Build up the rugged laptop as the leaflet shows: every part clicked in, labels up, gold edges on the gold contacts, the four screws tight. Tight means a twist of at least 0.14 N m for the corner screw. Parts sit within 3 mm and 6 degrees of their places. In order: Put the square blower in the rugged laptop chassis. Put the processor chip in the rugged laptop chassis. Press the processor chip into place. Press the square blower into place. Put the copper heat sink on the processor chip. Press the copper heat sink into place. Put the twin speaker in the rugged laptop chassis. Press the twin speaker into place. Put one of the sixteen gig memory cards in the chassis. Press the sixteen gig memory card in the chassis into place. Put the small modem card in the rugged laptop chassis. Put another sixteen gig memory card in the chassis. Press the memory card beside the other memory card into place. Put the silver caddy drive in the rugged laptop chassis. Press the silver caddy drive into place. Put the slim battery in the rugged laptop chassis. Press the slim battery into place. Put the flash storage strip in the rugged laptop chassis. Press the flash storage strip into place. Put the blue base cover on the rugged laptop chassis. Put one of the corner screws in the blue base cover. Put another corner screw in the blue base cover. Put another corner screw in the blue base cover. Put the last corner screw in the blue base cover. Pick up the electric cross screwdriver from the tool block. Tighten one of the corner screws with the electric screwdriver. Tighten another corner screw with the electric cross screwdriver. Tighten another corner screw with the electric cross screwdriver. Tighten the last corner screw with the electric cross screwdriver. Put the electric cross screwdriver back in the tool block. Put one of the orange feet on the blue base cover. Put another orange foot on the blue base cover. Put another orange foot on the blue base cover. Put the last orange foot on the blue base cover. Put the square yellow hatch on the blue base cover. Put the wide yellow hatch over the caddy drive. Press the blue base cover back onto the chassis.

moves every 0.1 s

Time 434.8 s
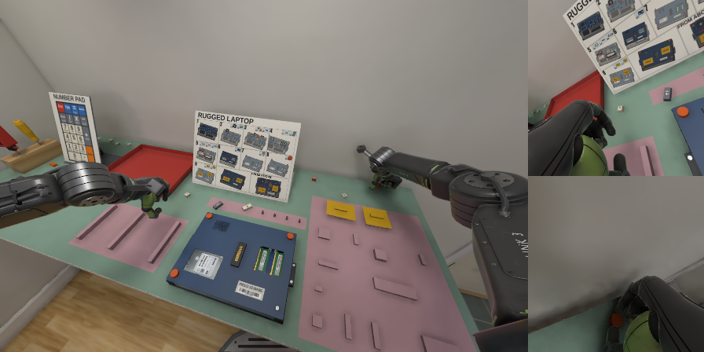C542 R619637383500600500591500541008t517530607i518563608m506543574r490540565l479539559e598559300 L424603331500600500501500400015t517475607i518432608m506456574r490460566l479461560e369544254 E500542

R499500499t500499499i500499499
Rt500501498i500498498m500500497r500501498l500500498
Rr500500497
Rt500503499i500497500m500500497r500500497l501500497
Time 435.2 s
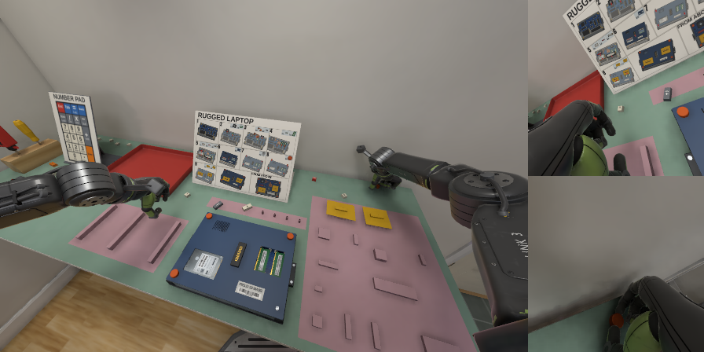C542 R619637383500600500591500541007t517531605i518562607m507544571r490540563l478539557e598559300 L424603331500600500501500400015t517475607i518432608m506456574r490460566l479461560e369544254 E500542

Rm500500497r500500497
Rm500500497l501501498
Rt501502500i501496499m500500497r500501498l500501498
R500499499r500501498
